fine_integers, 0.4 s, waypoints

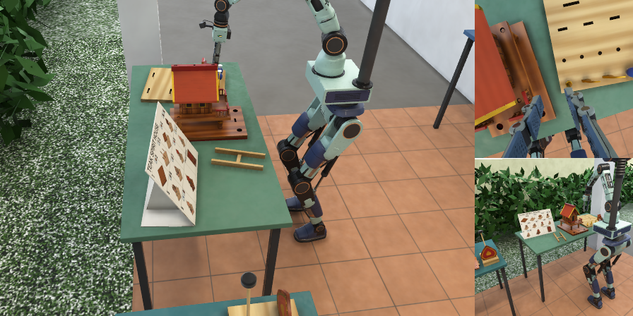R 527 -164 981, 11 -1 -99, -9 -100 0, 40. Base. Camera 740 1666 1903, -14 -76 -63, -99 15 4
52655,-16435,98134,31317,-1453,1807,3966,0,0,0

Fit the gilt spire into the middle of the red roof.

50913,-20316,82342,31336,-2460,-16,3967,-10,17,0
